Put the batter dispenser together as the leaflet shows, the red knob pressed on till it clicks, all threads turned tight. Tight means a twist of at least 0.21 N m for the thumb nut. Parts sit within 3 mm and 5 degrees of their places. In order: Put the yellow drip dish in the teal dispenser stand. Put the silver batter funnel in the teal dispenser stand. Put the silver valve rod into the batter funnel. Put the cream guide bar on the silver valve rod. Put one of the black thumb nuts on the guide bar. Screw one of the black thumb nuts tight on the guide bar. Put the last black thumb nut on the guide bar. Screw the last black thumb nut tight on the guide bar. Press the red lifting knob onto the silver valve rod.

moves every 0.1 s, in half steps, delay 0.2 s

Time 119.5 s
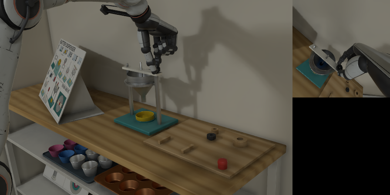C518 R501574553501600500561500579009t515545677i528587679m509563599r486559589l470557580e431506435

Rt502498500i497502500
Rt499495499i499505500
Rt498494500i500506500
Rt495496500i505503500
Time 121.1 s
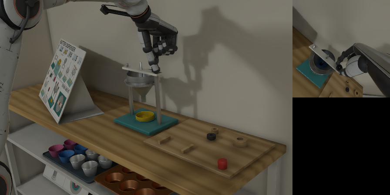C518 R501573553501600500561500579001t507550678i536582679m509563599r486559589l470557580e431506435

Rt515512495i494489495
Rt514514496i494488496
Ri495486496
Rt505498500i496502500
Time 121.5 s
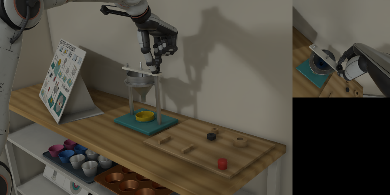C518 R501574553501600500561500579008t514546677i529587678m509563599r486559589l470557580e431506435

Rt502496500i498503500
Rt501494500i500505500
Rt497496500i502504500
Rt491500500i509501500
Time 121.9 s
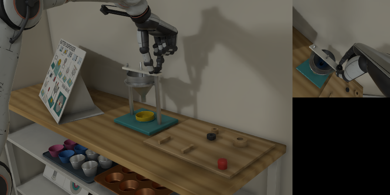C518 R501574553501600500561500579014t521542677i522591679m509563599r486559589l470557580e431506435

Rt484505500i515495500
Rt483509500i516491500
Rt489510499i510491499
Rt500511499i501490498
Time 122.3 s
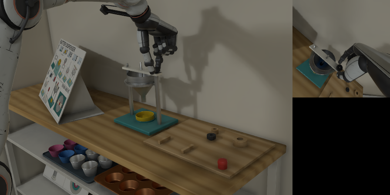C518 R501574553501600500561500579014t507542677i535591679m509563599r486559589l470557580e431506435

Rt509514499i494487497
Rt512514499i492485496
Rt513509499i494490497
Rt513508499i494491497
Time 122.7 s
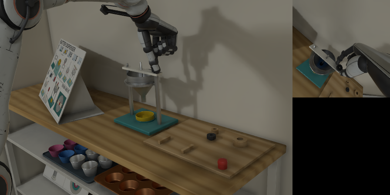C518 R501574553501600500561500579000t503552677i539580678m509563599r486559589l470557580e431506435

Rt514508498i494491496
Rt515509497i493491495
Rt516511497i493490495
Rt516512496i493489495
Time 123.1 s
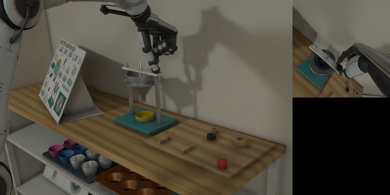C518 R501573553501600500561500579003t506549677i535583678m509563599r486559589l470557580e431506435

Rt515514496i494488496
Rt513515495i494486495
hold
Rt505498500i497503500
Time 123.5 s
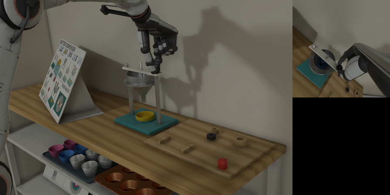C518 R501574553501600500561500579009t516544677i527588678m509563599r486559589l470557580e431506435

Rt504495500i499506500
Rt503495500i500506500
Rt495497500i506503500
Rt486502500i513498500
